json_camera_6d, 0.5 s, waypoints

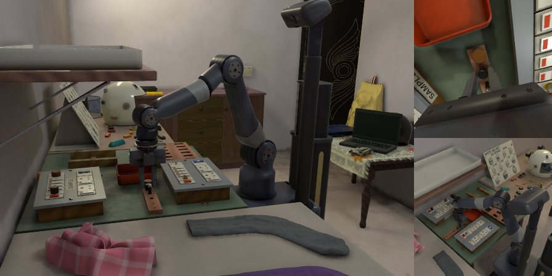R -191 149 1230, -1 97 25, 96 -6 27, 25. Base. Camera 462, 1 -97 -25
{"arm": {"position": [-0.191, 0.149, 1.230], "rotation": [-0.278, -0.243, 0.929, 0.960, -0.060, 0.272], "gripper": 0.025}, "base": [0.000, 0.000, 0.000]}

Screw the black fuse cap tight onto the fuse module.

{"arm": {"position": [-0.191, 0.141, 1.228], "rotation": [-0.278, -0.242, 0.930, 0.960, -0.058, 0.272], "gripper": 0.012}, "base": [0.000, 0.000, 0.000]}
